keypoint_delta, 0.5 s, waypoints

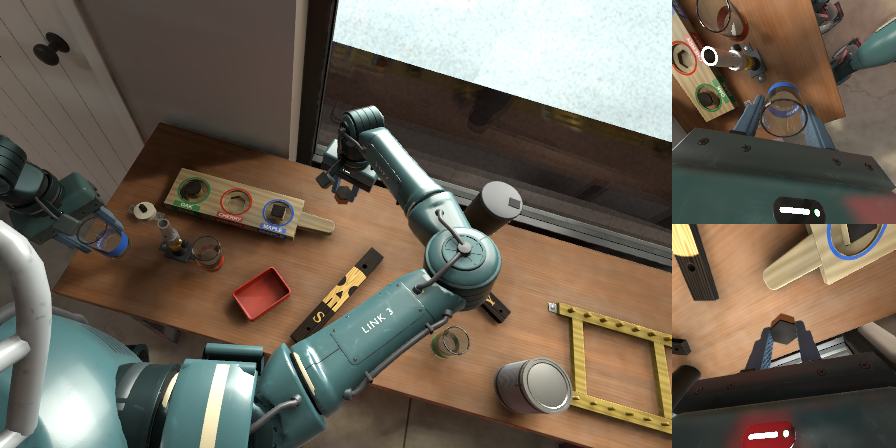R 117 696 432, 1 100 -1, -88 1 48, 32. L -328 655 279, 26 97 -2, -77 19 -61, 53. Base. Camera 783, 12 89 45, 99 -14 0

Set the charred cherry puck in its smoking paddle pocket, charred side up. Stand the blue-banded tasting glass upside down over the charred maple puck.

R304497495499501514498500487 L436503545637452499598402495 B500500500
